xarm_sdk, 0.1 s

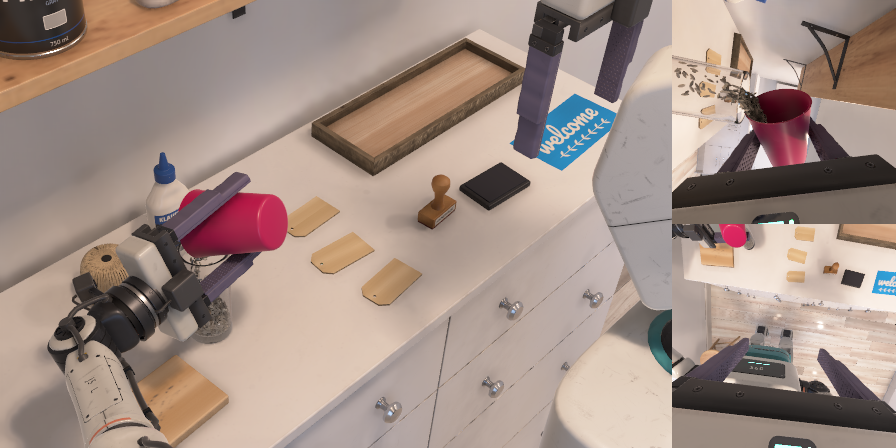R 296 -76 430, 0 0 -100, 0 -100 0, 128. L 587 98 214, 9 -99 12, 34 15 93, 76. Camera -77 648 980, 51 -54 -67, -70 -71 3
right.set_servo_cartesian([295.6, -75.9, 430.2, -179.9, -0.1, 0.0])
right.set_gripper_position(850)
left.set_servo_cartesian([587.4, 98.5, 214.3, 82.4, 20.4, 2.6])
left.set_gripper_position(503)

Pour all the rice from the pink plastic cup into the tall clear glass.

right.set_servo_cartesian([295.4, -75.9, 430.2, -179.9, -0.1, 0.0])
left.set_servo_cartesian([587.7, 98.9, 215.2, 82.5, 21.4, 2.6])
left.set_gripper_position(484)
